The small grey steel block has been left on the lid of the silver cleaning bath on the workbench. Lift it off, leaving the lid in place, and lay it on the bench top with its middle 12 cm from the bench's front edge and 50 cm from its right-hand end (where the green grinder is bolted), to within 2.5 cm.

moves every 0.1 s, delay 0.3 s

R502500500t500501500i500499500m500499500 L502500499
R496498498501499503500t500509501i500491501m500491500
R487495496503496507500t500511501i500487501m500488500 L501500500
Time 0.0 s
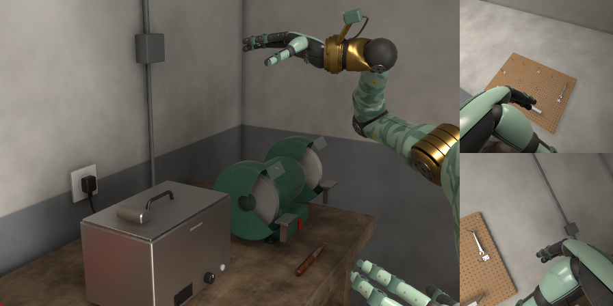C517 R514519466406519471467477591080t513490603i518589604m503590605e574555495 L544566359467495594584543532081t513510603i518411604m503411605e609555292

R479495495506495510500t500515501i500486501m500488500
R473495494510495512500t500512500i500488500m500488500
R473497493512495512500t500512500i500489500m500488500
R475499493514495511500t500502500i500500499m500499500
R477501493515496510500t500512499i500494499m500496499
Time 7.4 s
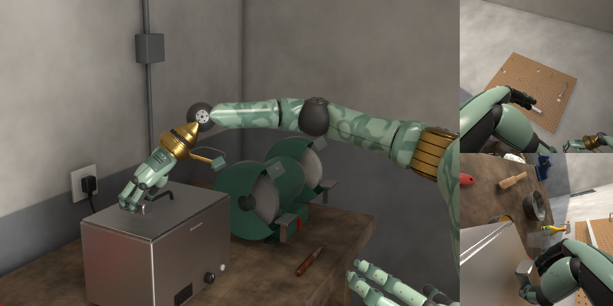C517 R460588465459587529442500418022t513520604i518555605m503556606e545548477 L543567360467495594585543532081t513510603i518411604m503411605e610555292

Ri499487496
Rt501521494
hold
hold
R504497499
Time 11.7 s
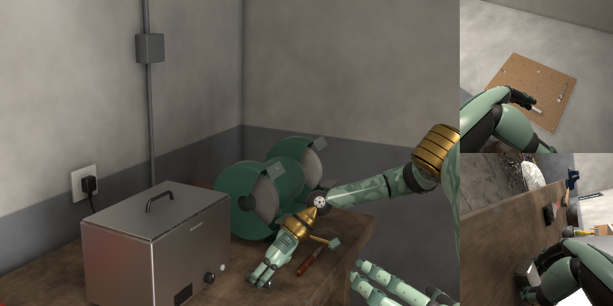C517 R520640486460587529442500418026t512518605i518557606m504558605e600583489 L544566359467495594585543532081t513510603i518411604m503411605e609555292

R505468497e509490502
R508460495e511486503
R510462493e512487502
R510470493t501499500i499500500e511494499
R507484496e507497499
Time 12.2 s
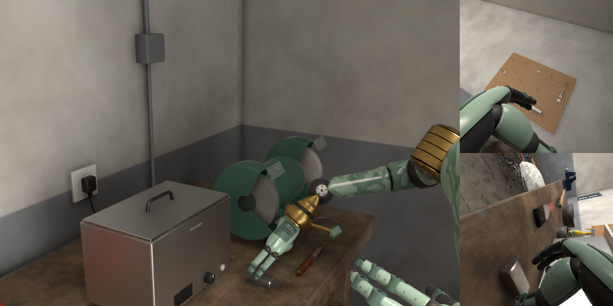C517 R520631486460587529442500418053t512506605i518573606m504572605e602580490 L544566359467495594585543532081t513510603i518411604m503411605e609555292

hold
hold
hold
hold
hold
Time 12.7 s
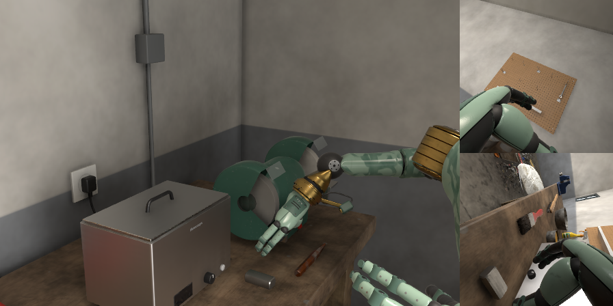C517 R524618483459587529442500418058t513504605i518574606m504574605e607576490 L544566359467495594584543532081t513510603i518411604m503411605e609555292

hold
R501500499
hold
hold
hold
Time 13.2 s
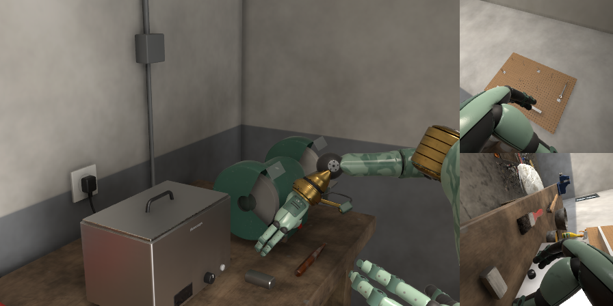C517 R524618484459587529442500418058t513504605i517574606m504574605e607576490 L544566359467495594585543532081t513510603i518411604m503411605e609555292

hold
hold
hold
hold
hold
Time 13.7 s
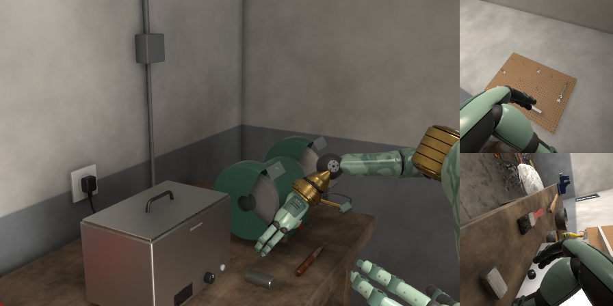C517 R524618483460587529442500418058t513504605i517574606m504574605e607576490 L544566359467495594585543532081t513510603i518411604m503411605e609555292

done
